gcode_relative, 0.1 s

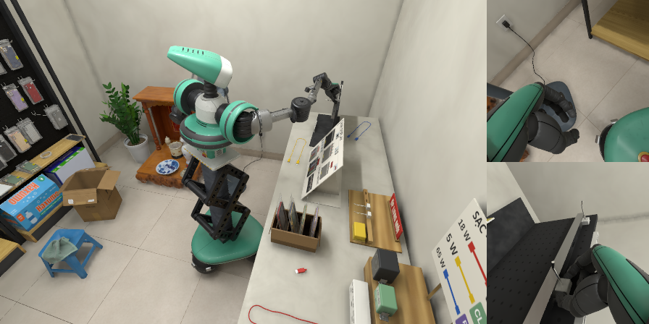R 751 -266 1118, 27 -52 -81, 89 45 1, 11, tips 15 28 124, 15 64 126, 7 43 69, -10 41 61, -22 40 55. L 225 275 557, -24 -23 -94, -94 -18 28, 17, tips 15 -31 124, 24 -62 125, 6 -62 125, -10 -40 66, -21 -39 60. Base. Camera -621 -959 1828, 50 59 -63, 73 -68 -5

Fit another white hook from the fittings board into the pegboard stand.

T1 G91 G1 X-0.4 Y0.3 Z-0.3 A0.0 B0.0 C0.0 S0.0
T2 G91 G1 X0.0 Y0.0 Z0.0 A0.0 B0.0 C0.0 S17.2
